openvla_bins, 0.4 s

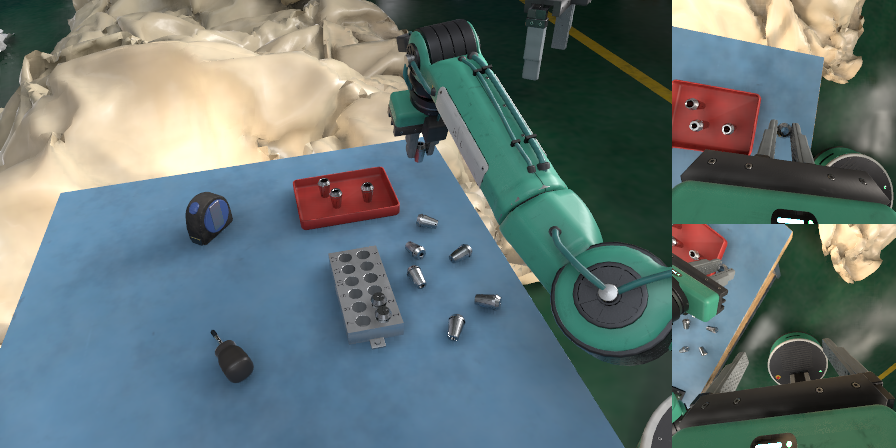R 302 -243 790, 8 78 62, 57 -55 61, 110. L 135 -122 883, 0 46 89, 98 -16 9, 20. Camera 545, -7 -78 -62

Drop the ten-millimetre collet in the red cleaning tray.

128 128 128 128 128 128 255 110 128 128 128 128 128 1
